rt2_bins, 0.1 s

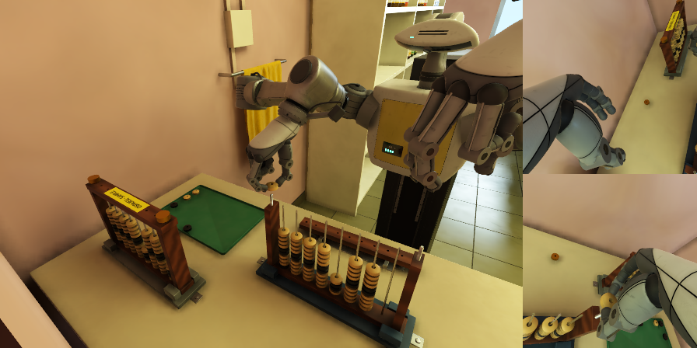R 666 -96 263, 0 0 -100, 96 -29 0, 11, tips 17 32 122, 18 69 123, 7 48 69, -11 46 62. L 702 211 433, 0 0 -100, -87 50 0, 54, tips 13 -16 134, 26 -86 135, 6 -86 135, -11 -44 71. Base. Camera 1015 250 577, -59 -64 -49, -71 70 -6

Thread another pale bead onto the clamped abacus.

0 126 137 130 128 127 132 255 128 128 128 128 128 128 128 128 128 128 128 128 128 128 128 128 128 128 122 128 128 128 128 128 128 128 128 128 128 128 128 128 128 128
